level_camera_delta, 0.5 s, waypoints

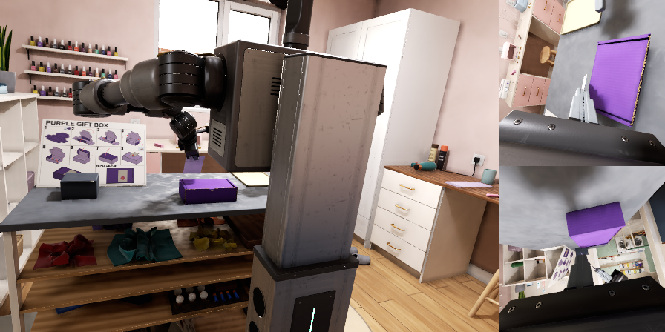R -7 305 1304, -81 50 -31, 38 4 -93, 0. L -197 257 1187, 11 68 72, 27 68 -68, 0. Base. Camera 1238, 2 23 97, 100 -9 0

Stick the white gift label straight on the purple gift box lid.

R500500500 L573507525496500498499 B500500500
